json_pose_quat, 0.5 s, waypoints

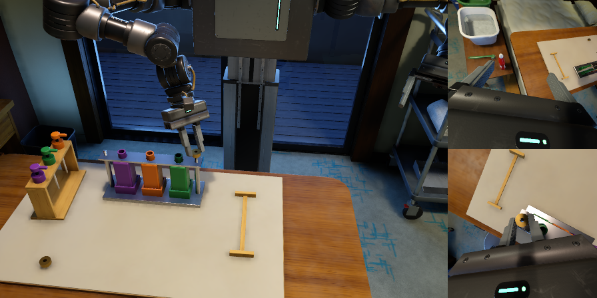R 475 -116 177, 34 28 -90, 64 -77 0, 26. L 480 429 347, 69 -34 -64, -42 -91 3, 110. Base. Camera 1289 56 820, -79 -9 -61, -12 99 1
{"right": {"position": [0.475, -0.116, 0.177], "rotation": [0.076, -0.915, -0.333, -0.214], "gripper": 0.026}, "left": {"position": [0.480, 0.429, 0.347], "rotation": [0.105, 0.884, -0.190, 0.413], "gripper": 0.110}, "base": [0.000, 0.000, 0.000]}

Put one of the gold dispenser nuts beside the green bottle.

{"right": {"position": [0.475, -0.115, 0.165], "gripper": 0.016}, "left": {"position": [0.480, 0.428, 0.347]}}
